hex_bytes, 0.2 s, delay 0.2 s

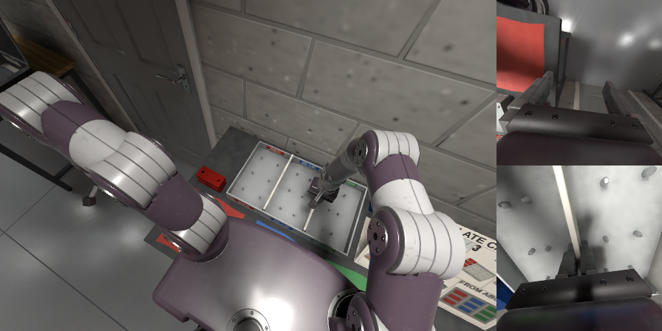R 272 829 329, 0 100 0, -88 0 48, 12. L -416 713 308, 0 100 0, -88 0 48, 94. Base. Camera 875, 0 86 51, 100 0 0

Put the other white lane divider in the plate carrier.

80580480A8008008009E8800800800800800800000800800800
